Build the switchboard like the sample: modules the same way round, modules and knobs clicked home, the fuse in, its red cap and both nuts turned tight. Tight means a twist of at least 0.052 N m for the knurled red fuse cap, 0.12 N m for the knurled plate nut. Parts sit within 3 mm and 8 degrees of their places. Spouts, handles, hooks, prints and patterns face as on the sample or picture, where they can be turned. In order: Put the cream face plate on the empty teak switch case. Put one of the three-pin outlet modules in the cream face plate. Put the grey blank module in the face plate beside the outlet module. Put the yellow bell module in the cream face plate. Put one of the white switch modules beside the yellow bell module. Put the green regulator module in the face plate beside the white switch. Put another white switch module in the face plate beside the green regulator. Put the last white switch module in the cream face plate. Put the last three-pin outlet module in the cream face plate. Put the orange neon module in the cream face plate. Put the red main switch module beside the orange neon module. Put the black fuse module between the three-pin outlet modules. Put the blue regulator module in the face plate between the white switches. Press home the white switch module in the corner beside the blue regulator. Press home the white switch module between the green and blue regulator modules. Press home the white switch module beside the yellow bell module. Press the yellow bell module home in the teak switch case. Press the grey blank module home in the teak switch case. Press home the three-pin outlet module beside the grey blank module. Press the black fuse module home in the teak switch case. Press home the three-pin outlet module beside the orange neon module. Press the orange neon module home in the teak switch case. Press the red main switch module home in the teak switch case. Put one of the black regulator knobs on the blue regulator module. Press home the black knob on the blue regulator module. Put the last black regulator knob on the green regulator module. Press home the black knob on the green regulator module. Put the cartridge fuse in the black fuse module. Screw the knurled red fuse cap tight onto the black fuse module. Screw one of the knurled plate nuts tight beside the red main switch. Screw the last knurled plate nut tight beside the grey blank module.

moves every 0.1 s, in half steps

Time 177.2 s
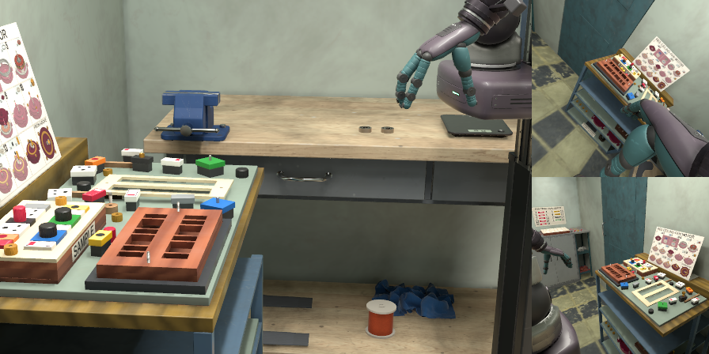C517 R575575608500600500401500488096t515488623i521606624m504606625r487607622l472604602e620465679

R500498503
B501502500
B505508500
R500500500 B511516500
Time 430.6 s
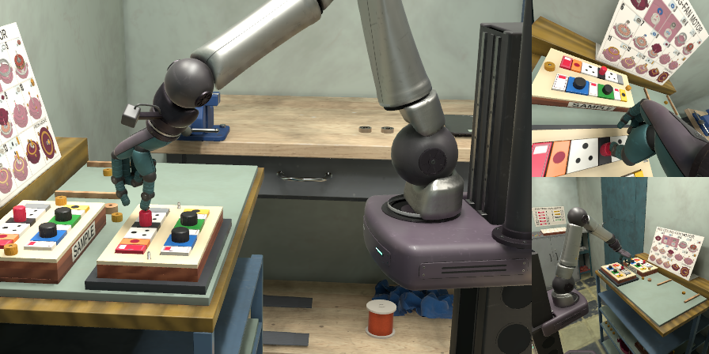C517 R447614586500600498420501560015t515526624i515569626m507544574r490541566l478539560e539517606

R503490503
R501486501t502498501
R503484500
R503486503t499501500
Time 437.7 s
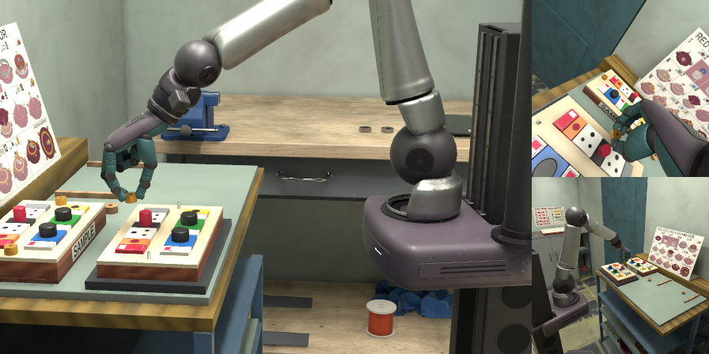C517 R447608578500600501401500487011t515533624i524560626m506558625r490542557l478541551e546515616

R545508379497422500500
R544520383497424500500e446526545
R540532390499430499500e430536545
R532536411499442499500e428538538
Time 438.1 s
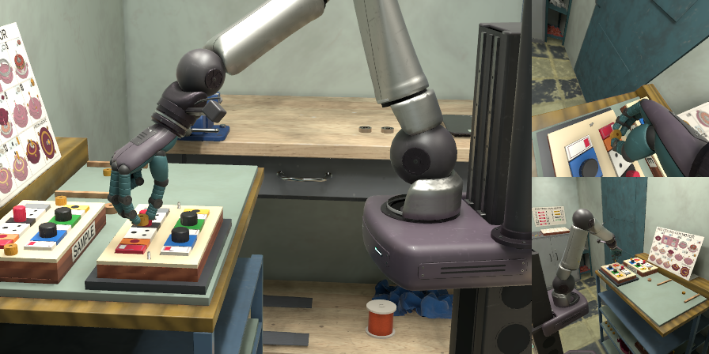C517 R454611557500600500416500445011t515533624i524560626m506558625r490542556l478542551e538519622

R524530435499458501500e440532524
R516520461499474501500e461520516
Re479512508
hold
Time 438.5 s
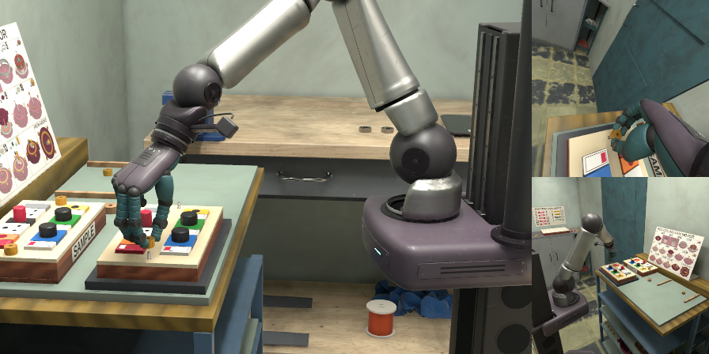C517 R457616549500600500429500430011t515533624i524560626m506558625r490542556l478542551e530523625

hold
hold
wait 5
R501502501
R501506501499498499500
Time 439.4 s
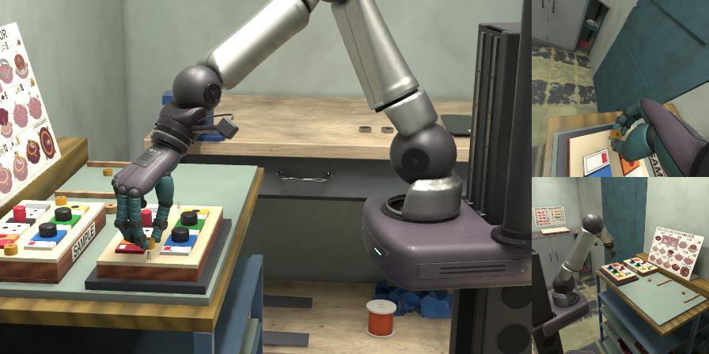C517 R457616548500600500429500430011t515533624i524560626m506558625r490542556l478542551e530523626

R501510501
R501512501
R501510501
R503508500
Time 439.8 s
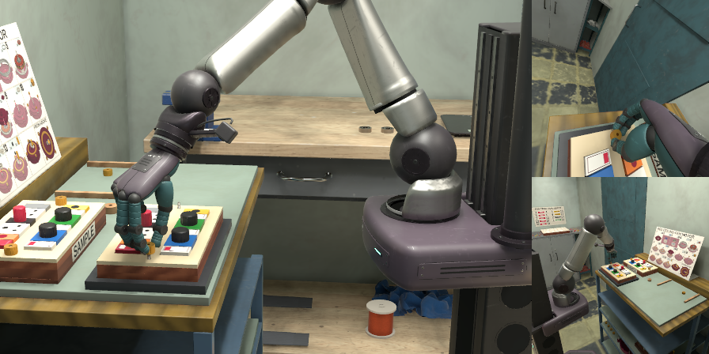C517 R457618548501600499429500429011t515533624i524560626m506558625r490542556l478542551e529524626

R501508501
R501508501
hold
hold
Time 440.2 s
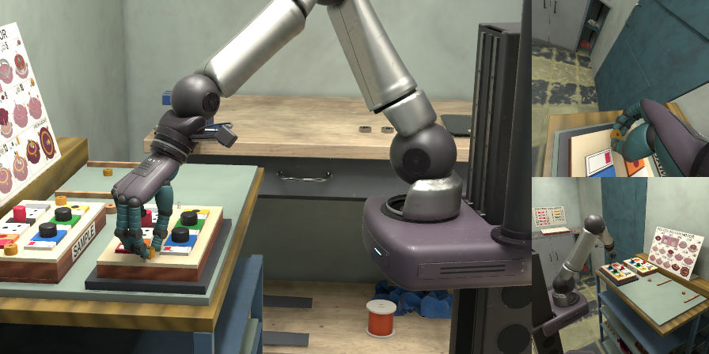C517 R457619548501600499429500429011t515533624i524560626m506558625r490542556l478542551e528524626

hold
R501502501
R501504501500504500500t500515495i499491497r500501500
R503504503500516500500
R504502501501534501500
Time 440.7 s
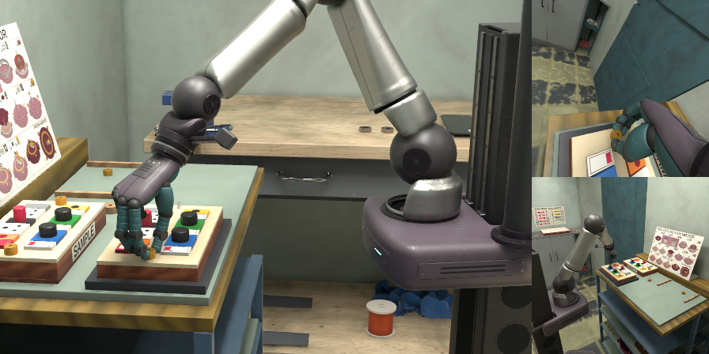C517 R457620548501600499427500431011t515533624i524559625m506558625r490543556l478542551e529524624

R504502501501552501500i498492497
R504500501500568500500e557466395
R503500503500578500500
R503500503500588500500
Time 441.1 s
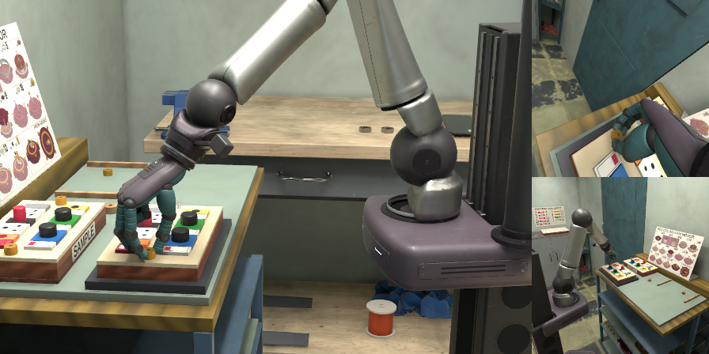C517 R457620548501600499408501460011t514533624i524559625m506558625r490543556l478542551e537518608

R501498501501596501500
R501498501500604503500
R501498501500608503500
R501498501500610503500t503515495
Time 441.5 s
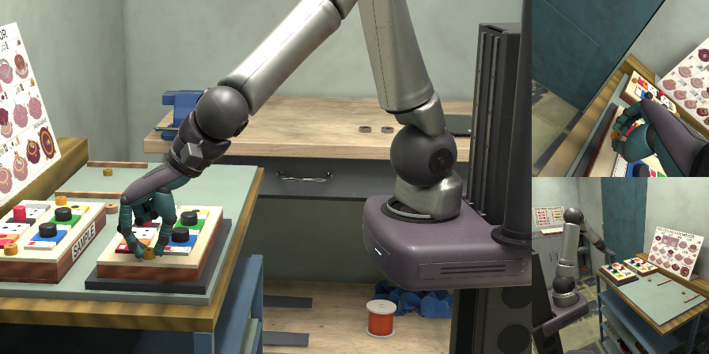C517 R457620548501600499401501517011t514533624i524559625m506558625r490543556l478542551e541518594

R501498501501606501500
R501500501501590501500
R501498501501570501500t502511497i499494498m500495498
R501496501501544499500t500503499i500498499m500499499
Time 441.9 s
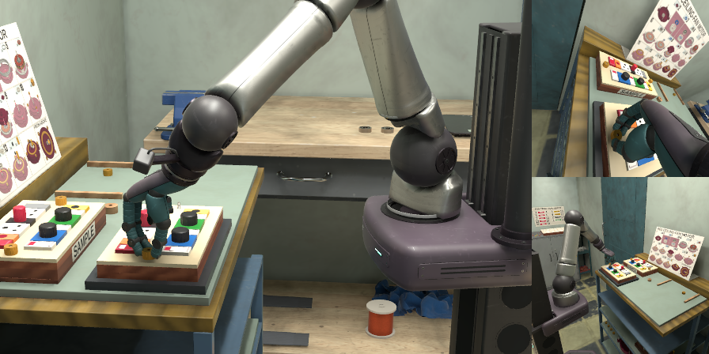C517 R457620548499600499425500566011t514533624i524559625m506558625r490543556l478542551e536522584

R500494500503524500500t500499500i500501500m500501500
R492490500507506507500t500497500i500503500m500503500
R483488501513494512500t500495500i500506500m500506500
R478490504512486511500t501495500i500507500m500509500r500498504l500499504
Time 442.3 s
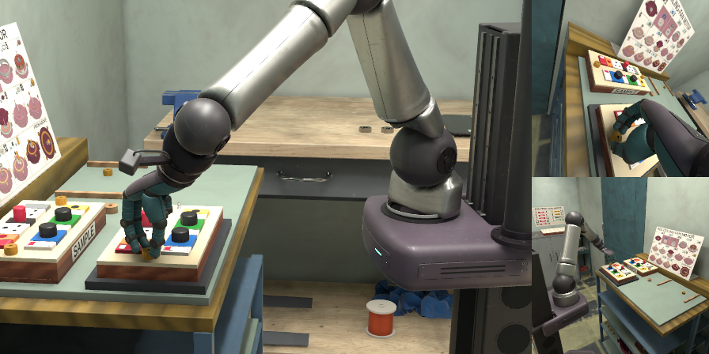C517 R456619548497600503430495572020t513527624i524562625m506562625r490543556l478542551e535524581

R474494508507482507500t502496500m500506500r500499504l500499503
R475498513503482503500i500502500r500498507l501498506
R477498517500482503500m501500500l501499504
R484500521500482500500t501504499r500499505l500500503
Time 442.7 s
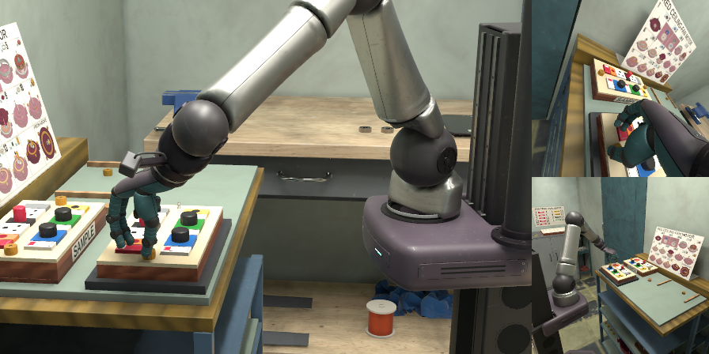C517 R451618549493600506424491564033t516520625i524567625m506567625r490540563l478539557e535524582

R491500525500484500500t500506499r500500502l500500502
R501500528500484500500t498507499r500500502
R511502526500482500500t495505499
R519502520500482500500t492503499l501500501
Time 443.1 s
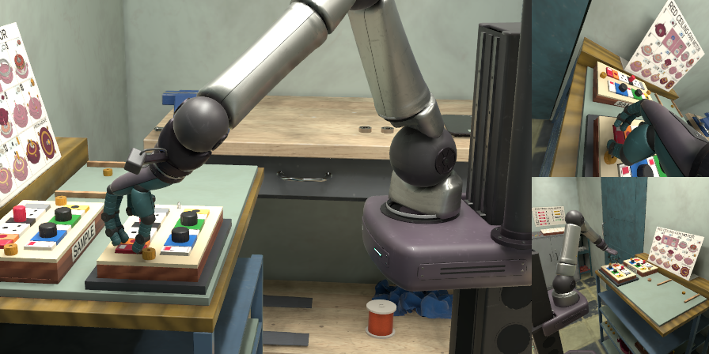C517 R450618553493600505418491556024t520528624i524567625m507567625r490540566l478539559e536522585

R526500510500482500500t493500500
R525500499500482500500t495498501
R525500490500482500500t496496501
R520500483500482500500t498494501
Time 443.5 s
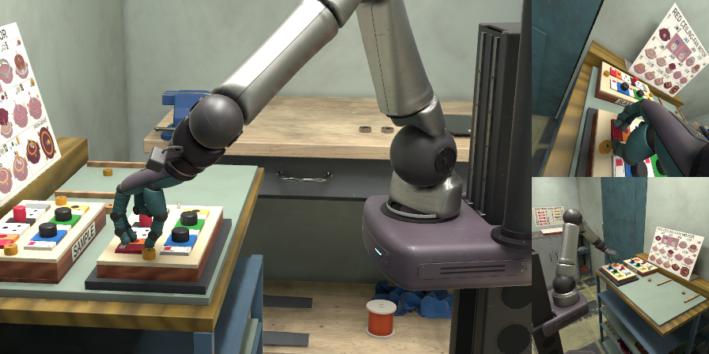C517 R454618553492600504412491547022t512530623i524567625m507567625r490540566l479539559e540520588

R514500478500482500500t500494501
R504500474500482500500t502494502
R496500475500482500500t503494502
R486500479500482500500t505496501
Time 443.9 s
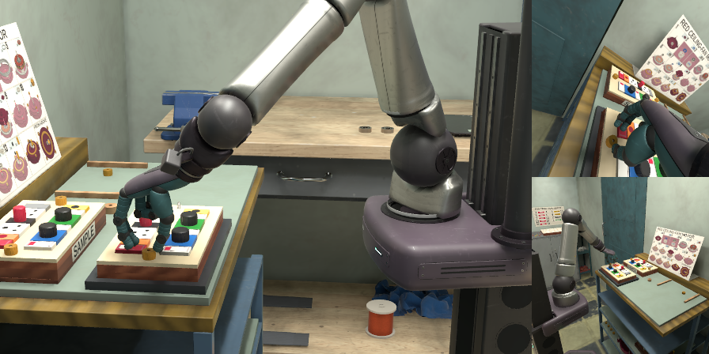C517 R455618549492600504408491537028t510524624i524567625m507567625r490540566l479539559e541519588

R478500486499484501500t506498501
R476500494499484501500t506501500
R476500503499484501500t505504500
R479498511500482500500t503506499
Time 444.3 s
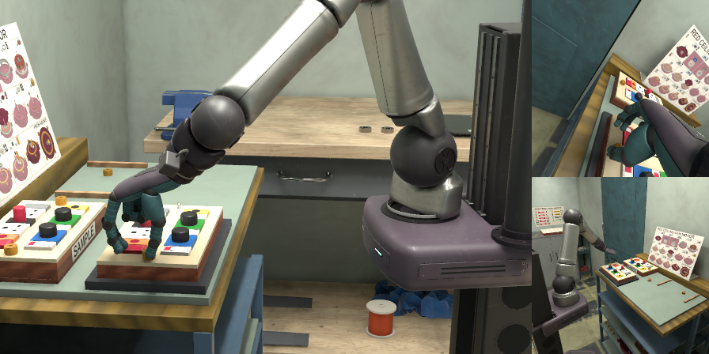C517 R451619547492600503404491528033t517519625i524567625m507567625r490540566l479539559e539520588

R484498518500482500500t501507499
R491498525500482500500t498507499
R501498528500482500500t496505499
R510498528500482500500t493503499
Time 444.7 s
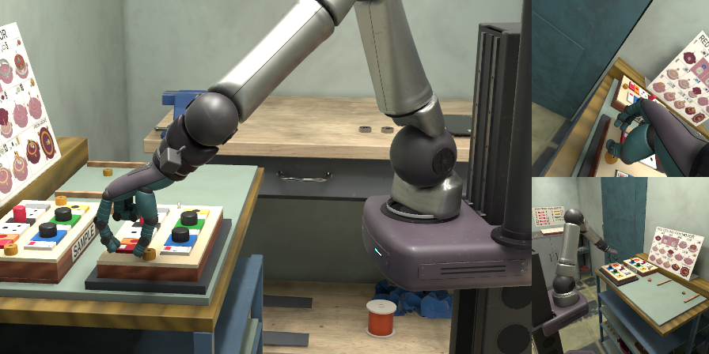C517 R449619549492600502402491518024t522528624i524567625m507567625r490540566l479539559e539519591

R520498523500482500500t492500499
R525498512500482500500t494497500
R528500501500482500500t495495501
R528500493500482500500t496492502
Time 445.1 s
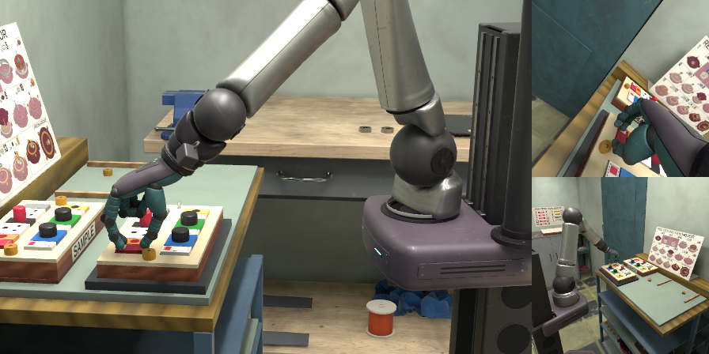C517 R452619552491600501401491507021t513531623i524567625m507567625r490540566l479539559e542517594

R528500487499484499500t499492502
R525502485499490489500t501493501
R520504483499496483500t502494501
R512502489501498484500t503499500
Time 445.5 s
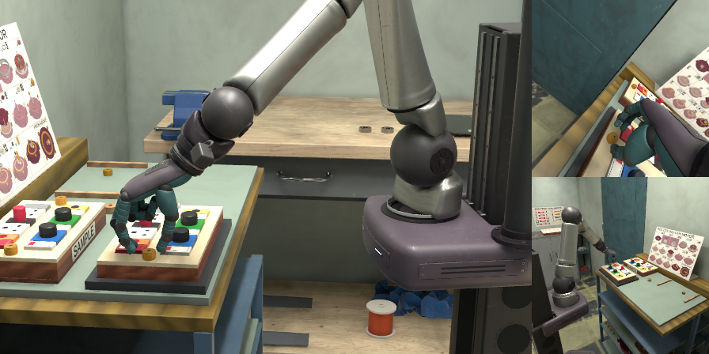C517 R456619549496600500400496500029t512523624i524567625m507567625r490540566l479539559e543517596

R508500497t502502500
Rt502503500
hold
hold
hold
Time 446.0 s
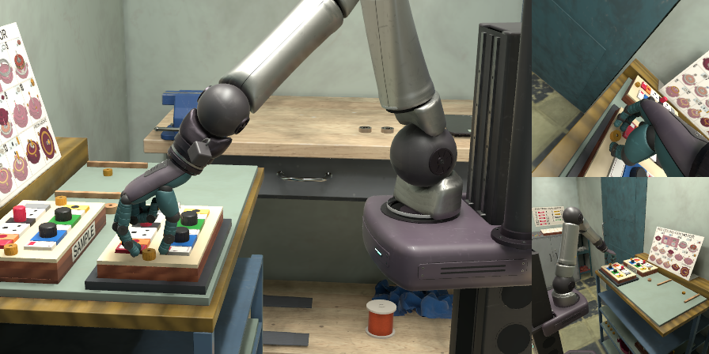C517 R457619548500600501400500500026t515526624i524567625m507567625r490540566l479539559e542517596

hold
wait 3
R496498499499500510500
R488496495500500518500
R482496490498500517500
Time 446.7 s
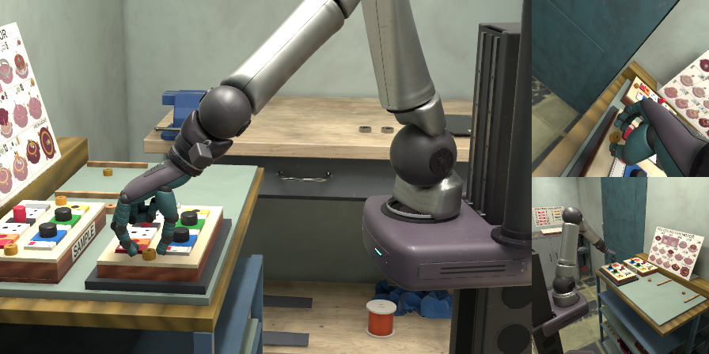C517 R456619548496600500400496500027t515526625i524567625m507567625r490540566l479539559e543517595

R478496486499500510500
R474498490t501502499
R473498497t501505499
R474500508t500508499
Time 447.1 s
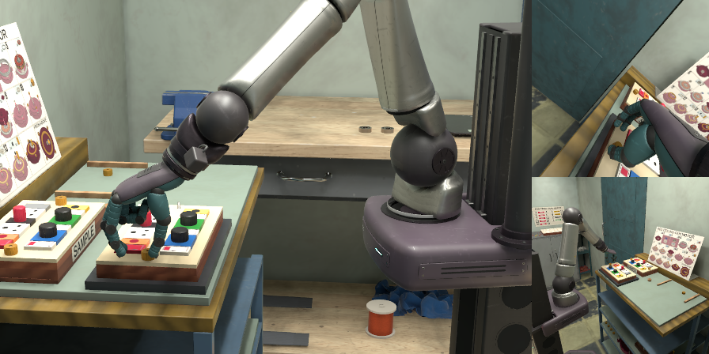C517 R452619545491600500400491500031t517521625i524567625m507567625r490540566l479539559e541518593

R477500520t499508499
R484500526t497508499
R493500532t494506499
R506498532t492502499
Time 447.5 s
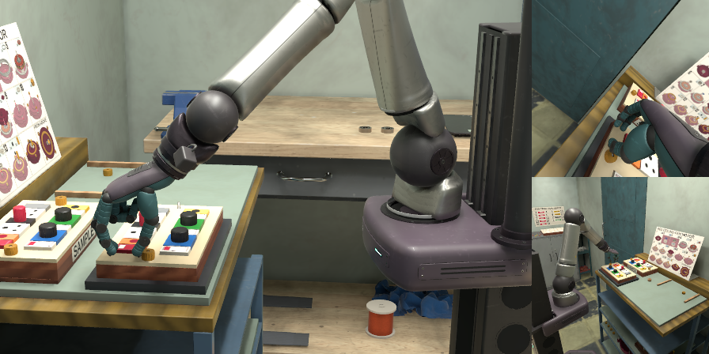C517 R449619548491600500400491500021t518531624i524567625m507567625r490540566l479539559e540518593

R517498526t494499500
R524498519t496496500
R527500509t498496501
R528498499t501496501e512494508
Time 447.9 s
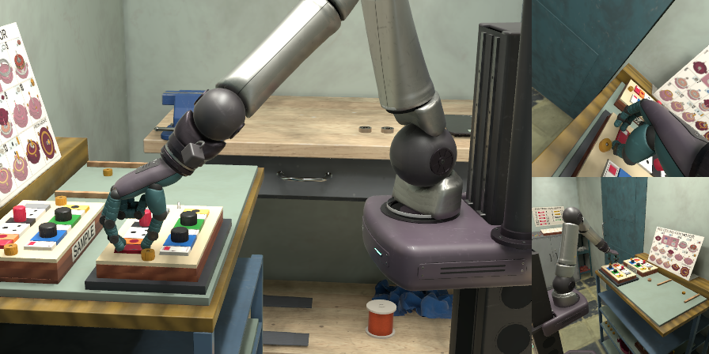C517 R452619552491600500400491500023t512529623i524567625m507567625r490540566l479539559e543517595

R529500491t503497501
R526500486500500492500
R522502485499500483500t504497501
R514500488499500483500t503497500
